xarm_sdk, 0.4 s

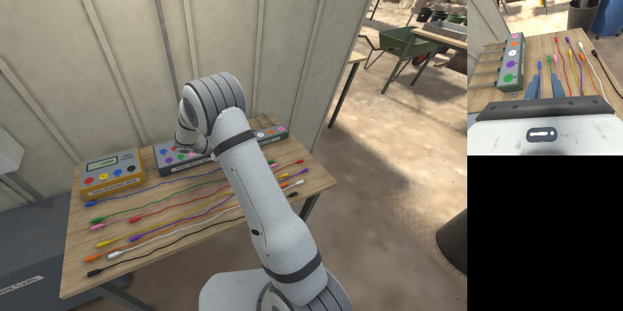R 608 76 122, 23 -82 -52, -97 -25 -3, 24. Base. Camera 4 143 732, 69 -7 -72, -9 -100 0
arm.set_servo_cartesian([608.0, 76.3, 122.0, -177.0, -58.7, -78.0])
arm.set_gripper_position(185)
base.move(0.0, 0.0, 0.0)

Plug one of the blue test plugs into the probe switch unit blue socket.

arm.set_servo_cartesian([609.0, 72.6, 87.7, -179.9, -59.7, -72.5])
base.move(0.1, 0.0, 0.0)
